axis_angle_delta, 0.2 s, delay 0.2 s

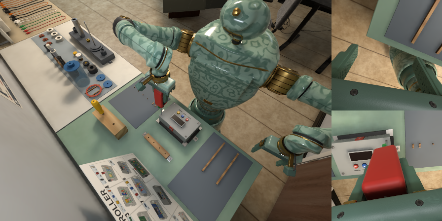R 431 -158 1091, 0 0 -100, -6 -100 0, 42. L 375 334 986, 0 1 -100, 0 -100 -1, 90. Base. Camera 735 71 1616, -42 -28 -86, -56 83 0

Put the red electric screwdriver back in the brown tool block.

right position: 1.1 -1.1 1.9; rotation: -0.30 -0.58 0.76 0.8; gripper: 3.2
left position: 0.0 0.0 0.0
base: 0.0 0.0 0.0
